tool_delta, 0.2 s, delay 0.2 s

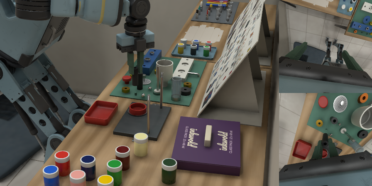R -9 599 1366, 1 100 -3, 90 1 43, 19. L 19 347 1951, 0 100 0, -26 0 -96, 110. Camera 703, 0 45 89, 100 -1 0

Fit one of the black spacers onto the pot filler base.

R435482438501501500490 L500500500500500500500
